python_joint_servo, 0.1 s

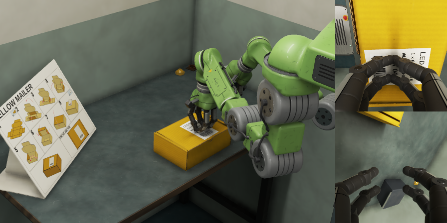R joints -3 -30 84 65 25 -101 14, 583 -202 957, 57 -8 -82, 78 35 51, 39, tips 18 -28 146, 18 27 147, -18 28 146, -18 -28 147. L joints -26 2 76 29 47 -132 -106, 521 -13 893, 4 0 -100, 100 0 4, 0, tips 18 7 146, 18 -3 145, -18 -5 145, -18 5 146. Torso joints 677. Base. Camera -513 1202 1876, 61 -61 -50, -70 -72 3
right.servo_j([-0.045, -0.517, 1.459, 1.133, 0.443, -1.770, 0.238])
right.gripper.move(0.039)
right.move_thumb(0.018, -0.028, 0.146)
right.move_index(0.018, 0.027, 0.147)
right.move_middle(-0.018, 0.028, 0.146)
right.move_ring(-0.018, -0.028, 0.147)
left.servo_j([-0.456, 0.031, 1.318, 0.509, 0.824, -2.305, -1.850])
left.gripper.move(0.000)
left.move_thumb(0.018, 0.007, 0.146)
left.move_index(0.018, -0.003, 0.145)
left.move_middle(-0.018, -0.005, 0.145)
left.move_ring(-0.018, 0.005, 0.146)
torso.move(0.677)
base.move(0.000, 0.000, 0.000)

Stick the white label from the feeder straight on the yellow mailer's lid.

right.servo_j([-0.045, -0.526, 1.464, 1.142, 0.444, -1.773, 0.240])
right.move_index(0.018, 0.027, 0.146)
right.move_ring(-0.018, -0.027, 0.147)
left.servo_j([-0.477, -0.075, 1.429, 0.533, 0.858, -2.353, -1.797])
left.move_thumb(0.018, -0.019, 0.131)
left.move_index(0.018, 0.030, 0.121)
left.move_middle(-0.018, 0.030, 0.121)
left.move_ring(-0.018, -0.031, 0.121)
